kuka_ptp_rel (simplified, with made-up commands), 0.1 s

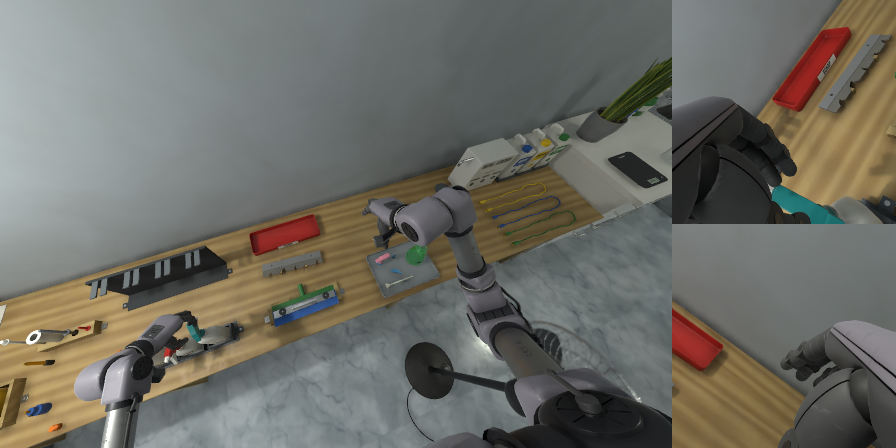R joints 14 28 126 -154 100 -164, 461 -235 475, 0 0 -100, 100 0 0, 96, tips 15 -12 123, 26 105 124, 5 106 125, -16 106 122, -40 102 103. L joints -9 36 104 51 -58 -25, 424 396 263, -1 0 -100, -87 49 1, 31, tips 15 -24 124, 23 -70 125, 5 -70 125, -11 -40 65, -27 -38 59. Torso joints 725. Base. Camera 221 -23 1040, 45 -17 -88, -35 -94 0

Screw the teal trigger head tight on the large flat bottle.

R: PTP_REL {A1 0.00, A2 -0.12, A3 0.00, A4 -0.09, A5 0.02, A6 -0.04}
L: PTP_REL {A1 -0.13, A2 -4.12, A3 0.47, A4 -11.64, A5 -0.99, A6 12.75}
L: GRIP(30.7)
